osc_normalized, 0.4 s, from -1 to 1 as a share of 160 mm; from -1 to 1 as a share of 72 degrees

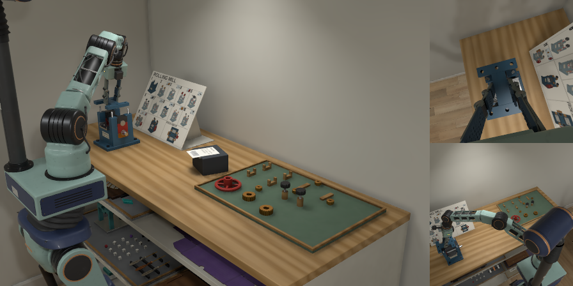R 488 576 209, 0 33 -94, 100 0 0, 36. Base. Camera -523 -1396 830, 59 72 -36, 77 -63 -1

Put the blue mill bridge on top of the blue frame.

[0.003, -0.085, -0.010, 0.000, 0.000, 0.000, 0.64, 0.000, 0.000, 0.000]
